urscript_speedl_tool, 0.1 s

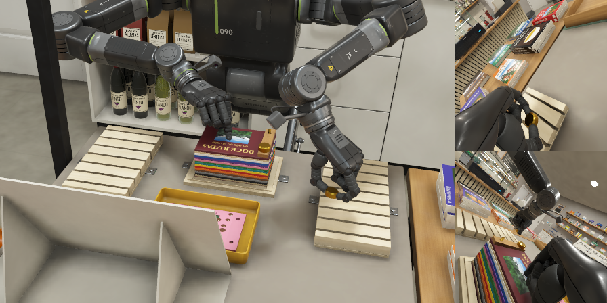R 15 647 1075, 34 83 -45, 49 -56 -66, 0, tips 21 44 80, 17 48 124, 6 43 74, -10 40 66, -23 39 60. L 219 666 886, 0 100 -1, -74 1 67, 10, tips 18 -29 106, 18 -64 108, 6 -45 62, -10 -43 56, -22 -42 51. Camera 1531, 1 54 84, 100 -2 0

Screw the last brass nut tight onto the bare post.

speedl(in_tool([0.000, 0.000, 0.000, 0.00, 0.00, 0.00]), a=5) # right
rq_move(255) # right
set_thumb([0.000, 0.000, 0.000]) # right
set_index([0.000, 0.000, 0.000]) # right
set_middle([0.000, 0.000, 0.000]) # right
set_ring([0.000, 0.000, 0.000]) # right
set_little([0.000, 0.000, 0.000]) # right
speedl(in_tool([-0.062, 0.180, -0.104, -0.02, 0.01, 0.00]), a=5) # left
rq_move(255) # left
set_thumb([0.000, 0.000, 0.000]) # left
set_index([0.000, 0.000, 0.000]) # left
set_middle([0.000, 0.000, 0.000]) # left
set_ring([0.000, 0.000, 0.000]) # left
set_little([0.000, 0.000, 0.000]) # left
